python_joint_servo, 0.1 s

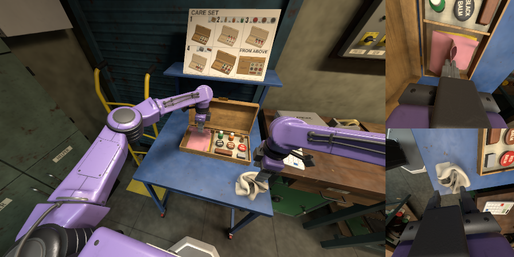R joints 144 37 44 119 -33 -79 -11, 422 -151 967, 0 0 -100, 100 2 0, 50. L joints 100 15 73 54 -40 -104 -20, 631 119 916, -4 0 -100, -100 -2 4, 2. Torso joints 692. Base. Camera 129 22 1412, 69 20 -69, 27 -96 0
right.servo_j([2.508, 0.639, 0.769, 2.077, -0.583, -1.378, -0.189])
right.gripper.move(0.050)
left.servo_j([1.743, 0.267, 1.282, 0.943, -0.693, -1.823, -0.346])
left.gripper.move(0.002)
torso.move(0.692)
base.move(0.000, 0.000, 0.000)

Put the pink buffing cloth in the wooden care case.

left.servo_j([1.702, 0.206, 1.272, 0.824, -0.558, -1.956, -0.337])
left.gripper.move(0.000)
